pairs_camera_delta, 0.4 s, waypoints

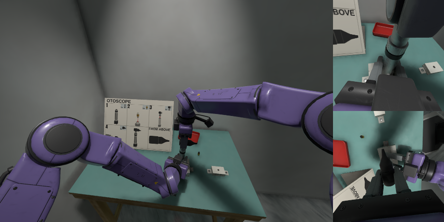R 75 140 562, -1 84 54, -12 53 -84, 29. L 76 234 630, 36 -6 93, 91 23 -34, 30. Camera 615, 0 -84 -54

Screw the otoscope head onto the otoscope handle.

R: position x=+0 y=-1 z=+1 rotation rx=+0.5 ry=+0.8 rz=+0.5 grip=+25 | L: position x=-1 y=-1 z=+1 rotation rx=-0.5 ry=-0.1 rz=-0.4 grip=+40
